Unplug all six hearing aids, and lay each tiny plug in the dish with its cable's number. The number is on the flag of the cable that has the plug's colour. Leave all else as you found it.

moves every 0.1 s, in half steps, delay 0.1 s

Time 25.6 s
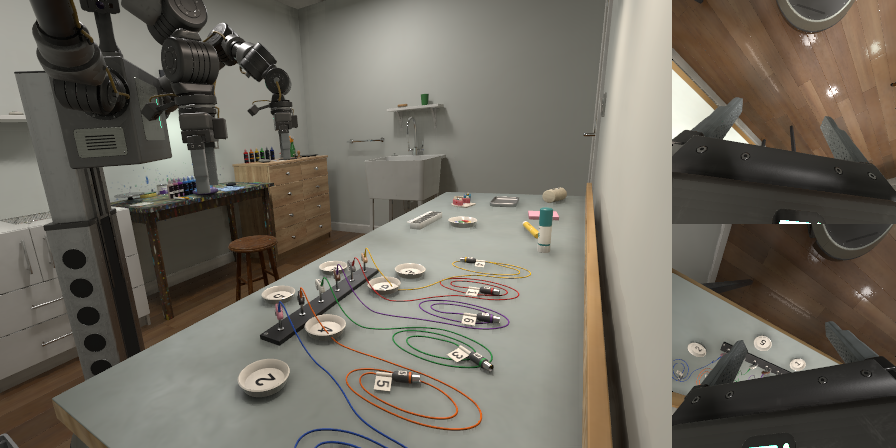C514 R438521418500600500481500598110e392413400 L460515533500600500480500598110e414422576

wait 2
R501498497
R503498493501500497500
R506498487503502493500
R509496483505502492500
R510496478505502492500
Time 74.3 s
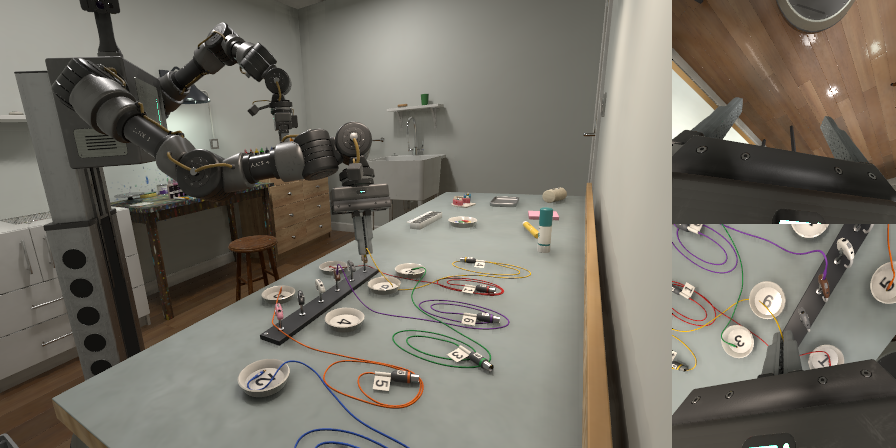C514 R510557416504594466401499486002e431518441 L460515533500600500481500598110e414422576

R500484493
R500486493
hold
hold
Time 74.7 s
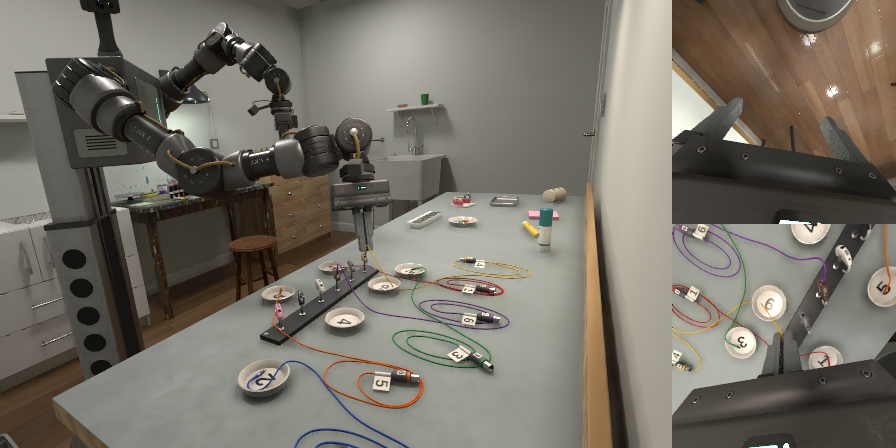C514 R510555415505594466401500486002e432517441 L460515533500600500481500598110e414422576

hold
hold
hold
R505494492
R510490482500498500500
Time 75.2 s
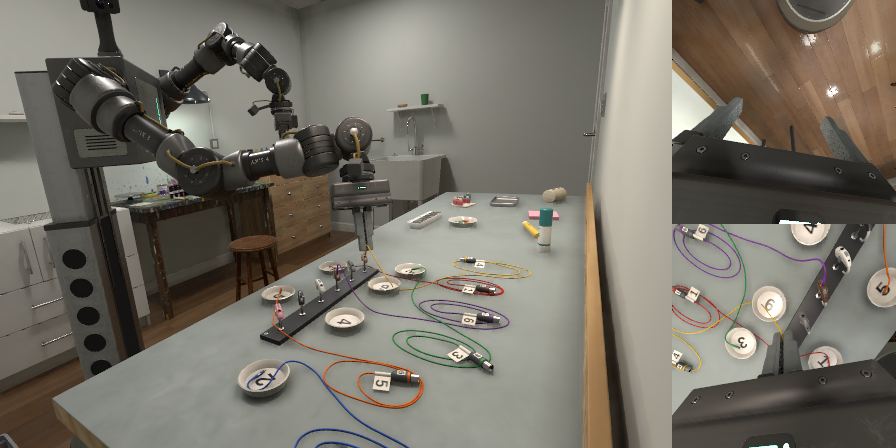C514 R510555415504594466401500486002e432517441 L460515533500600500481500598110e414422576

R512488462502490499500
R509492448501480497500
R498500438501472497500
R489508434501466497500
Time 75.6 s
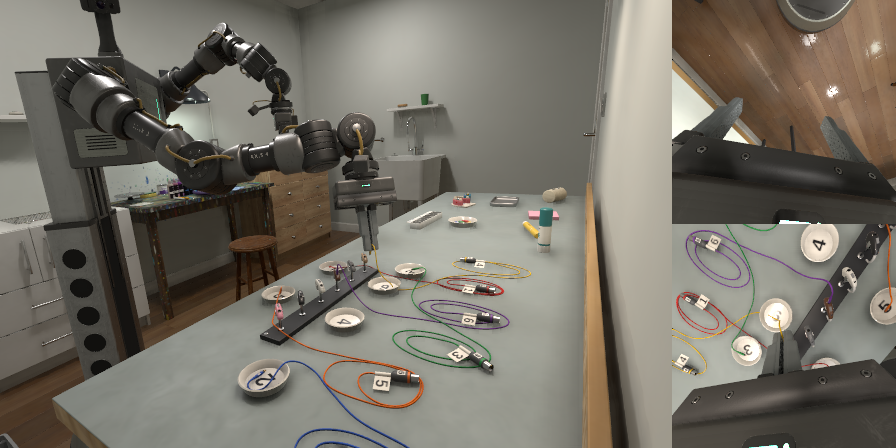C514 R512554408507594467402500479002e433513438 L460515533500600500481500598110e414422576

R483514436501464497500e471522471
R481516437501464497500e470522474
R479518438501464497500
R479516438501464497500
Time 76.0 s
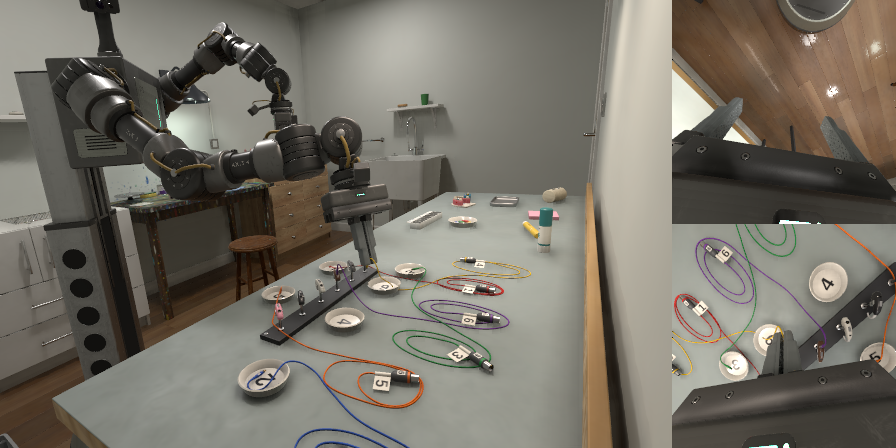C514 R509556395516594470410502456002e427516432 L460515533500600500481500598110e414422576

R476514437501464497500
R474512441502464499500
R472514442502466499500
R473514444501470497500
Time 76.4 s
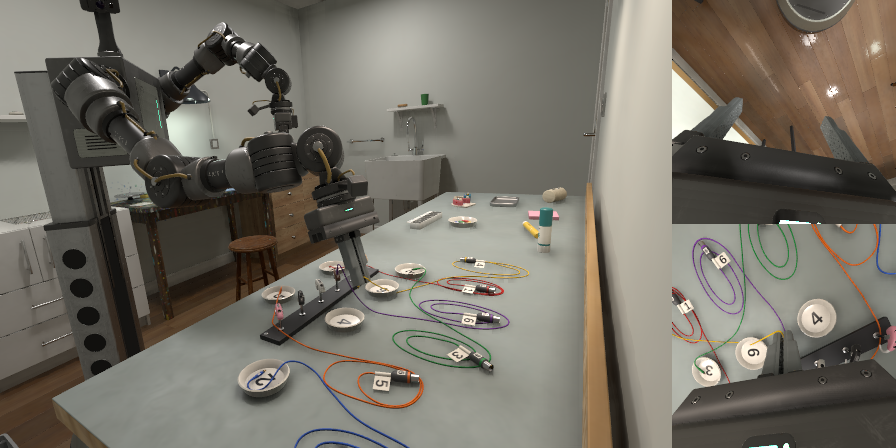C514 R505559383524594476424503435002e422518425 L460515533500600500481500598110e414422576

R482520455499482498500
R490526468
R500524484
R503516493
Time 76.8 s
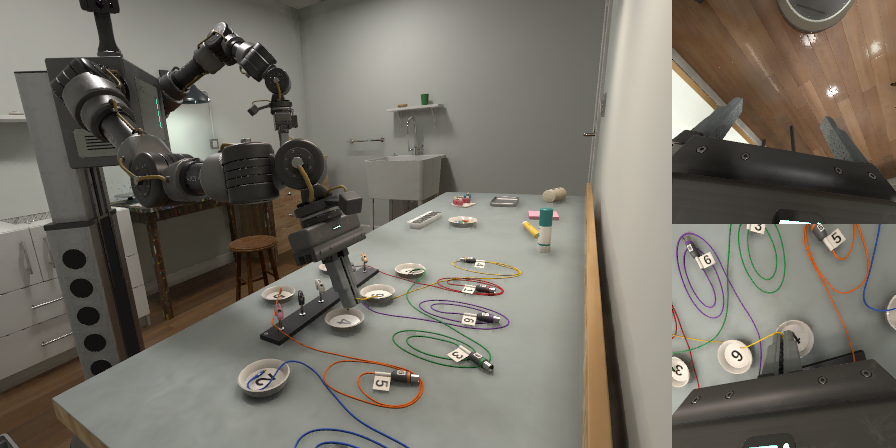C514 R501563373528594480434504425002e419515419 L460515533500600500481500598110e414422576

R502508499500500500500
R500502500
hold
hold
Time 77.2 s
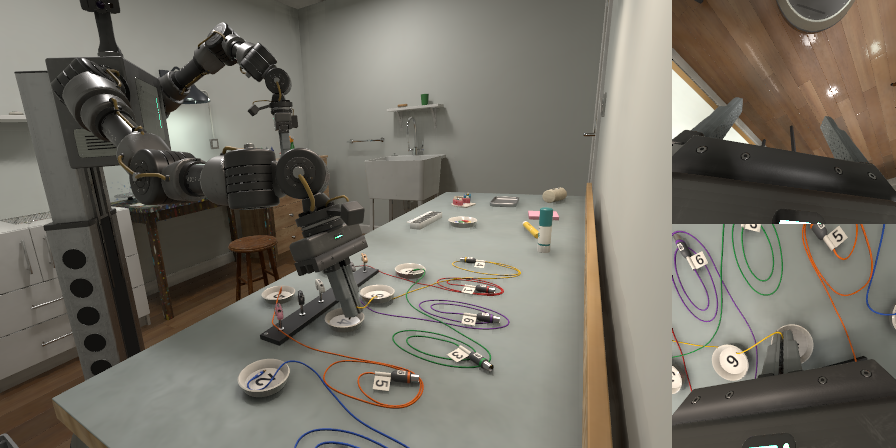C514 R502566372528594480434504425002e419515419 L460515533500600500480500598110e414422576

hold
hold
hold
hold
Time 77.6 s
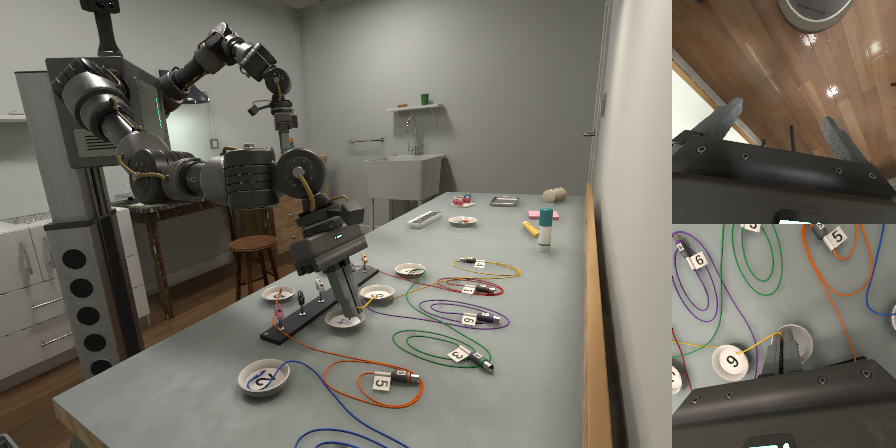C514 R502566372528594480434504425002e419514418 L460515533500600500481500598110e414422576

hold
hold
hold
hold
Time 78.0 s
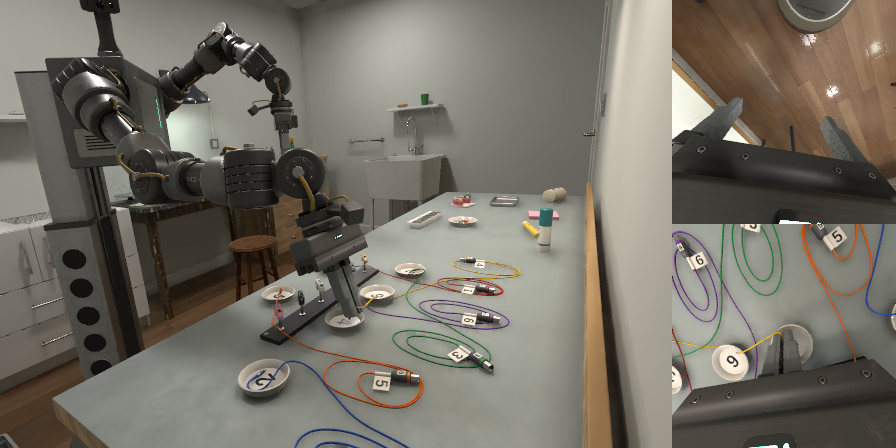C514 R502566372528594480434504425002e419514419 L460515533500600500481500598110e414422576

hold
hold
hold
hold
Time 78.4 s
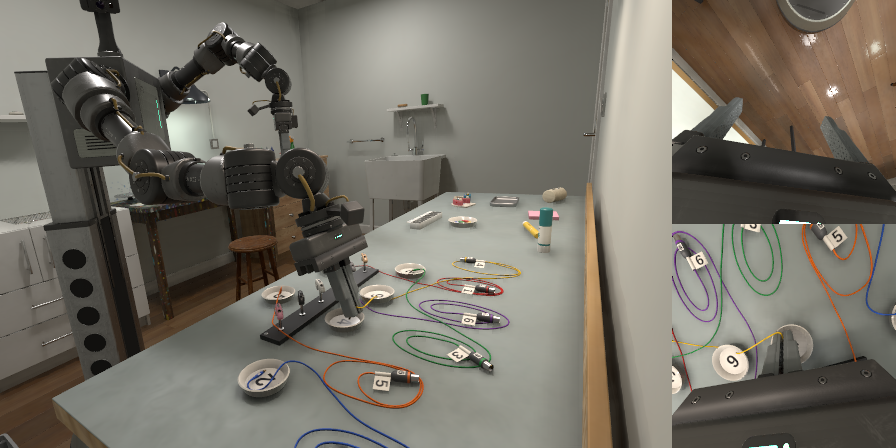C514 R502566372528594480434504425002e419514419 L460515533500600500481500598110e414422576

hold
hold
hold
hold
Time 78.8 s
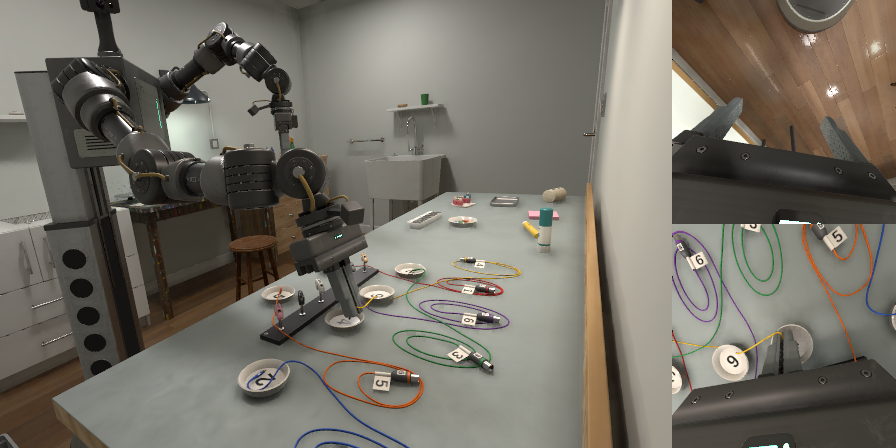C514 R502566372528594480434504425002e419514419 L460515533500600500481500598110e414422576

hold
hold
R500498500500500500512
hold
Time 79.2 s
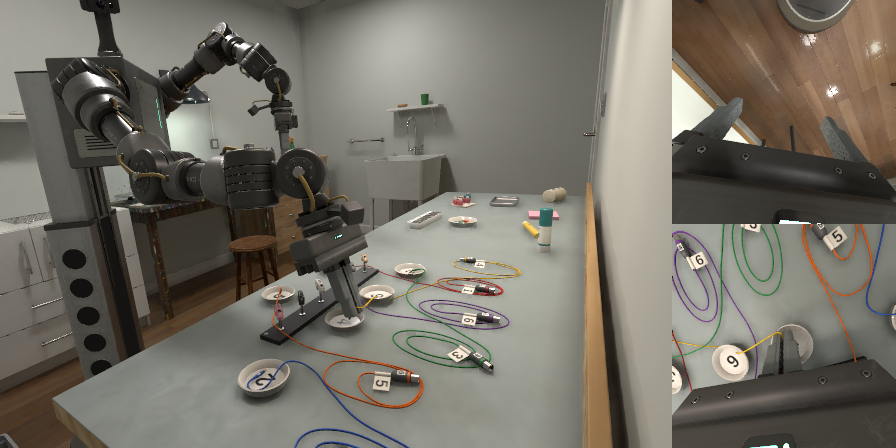C514 R502566372528594480434504425002e419514419 L460515533500600500481500598110e414422576

hold
hold
hold
R498490504
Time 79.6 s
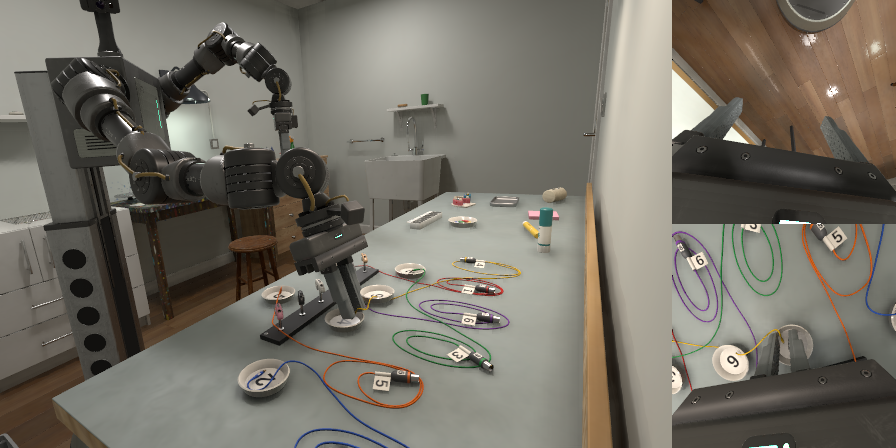C514 R502566372528594480434504425014e419514418 L460515533500600500481500598110e414422576

R494480506
R489464509500510500500
R484450512501522502500
R484442519499532503500
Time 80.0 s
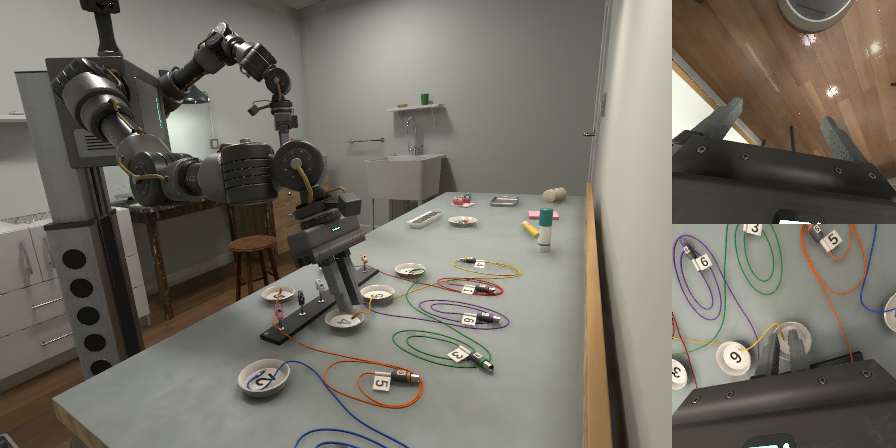C514 R501562373528594479432504426014e419516419 L460515533500600500481500598110e414422576

R483442526499536503500
R486454539499538503500
R488464549499538503500
R491478559498538504500
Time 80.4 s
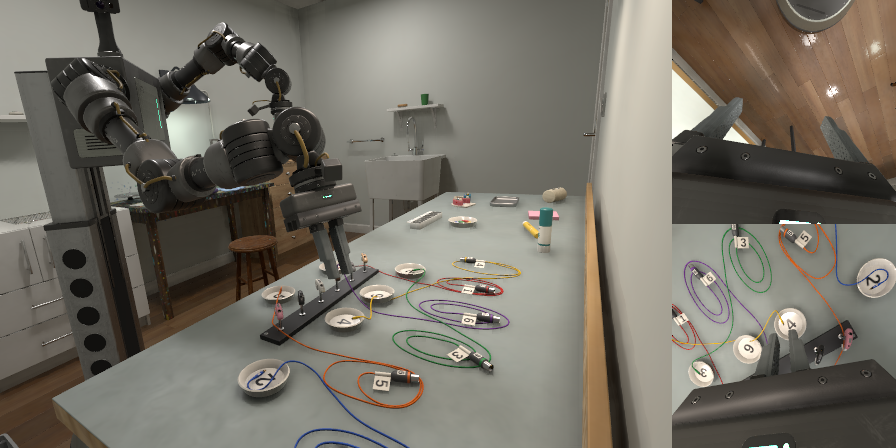C514 R497551378521594473417503444014e420519424 L460515533500600500481500598110e414422576

R495488561498538504500
R499498564499536503500
R499504564498534501500
R499514549498524501500
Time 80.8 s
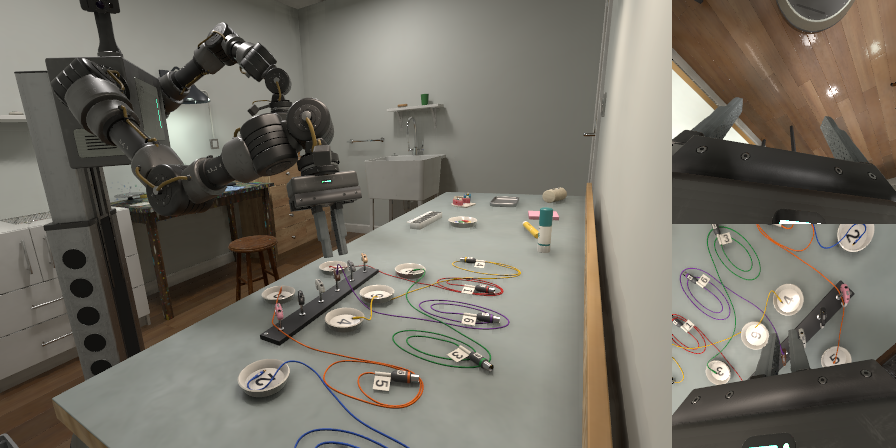C514 R496548390512594468405501468014e421522430 L460515533500600500481500598110e414422576

R499520533
R501520513501504502500
R501516502
R501508497
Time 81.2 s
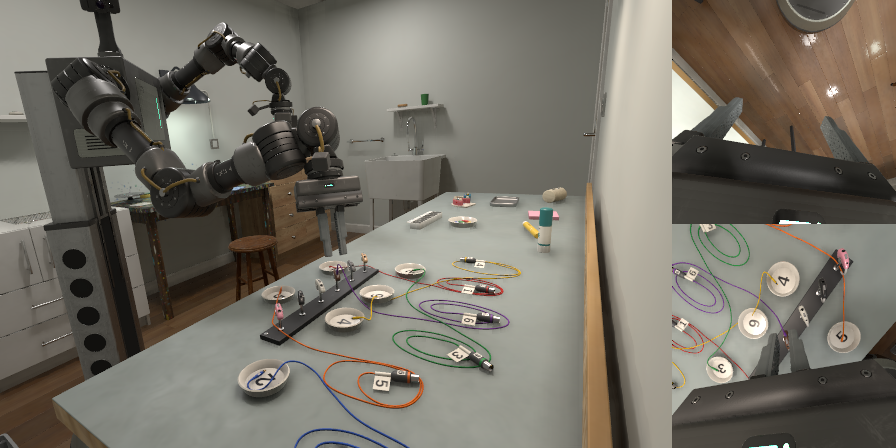C514 R496551397507594466402500478014e421524433 L460515533500600500481500598110e414422576

hold
hold
hold
R501508497
R501518495
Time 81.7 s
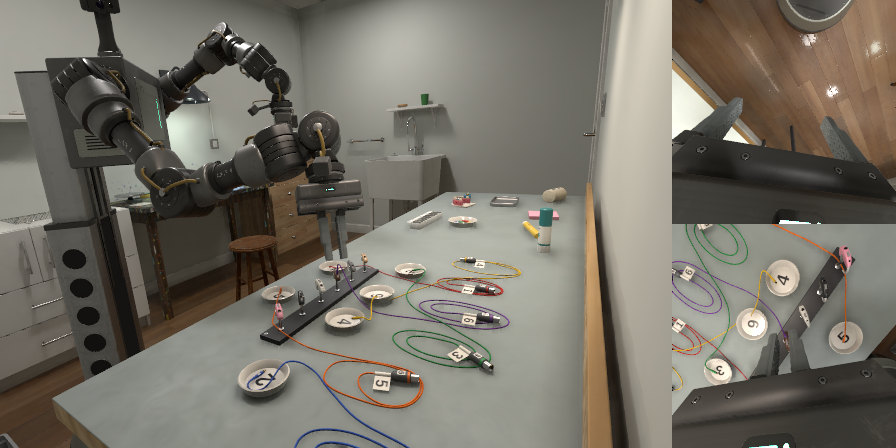C514 R496553397507594467402500479014e421524432 L460515533500600500481500598110e414422576

R500522493
R500518493
R500512496
R501506497
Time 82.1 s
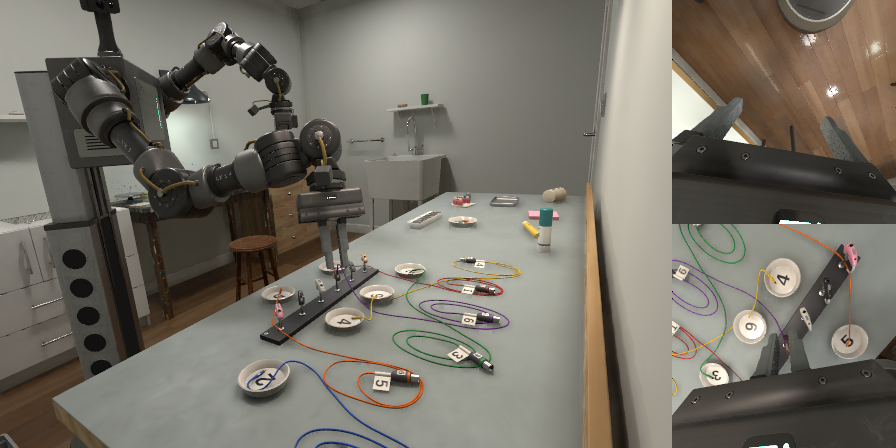C514 R496556396507594467402500479014e420525432 L460515533500600500481500598110e414422576

R500502500
hold
R500500500500500500486
hold
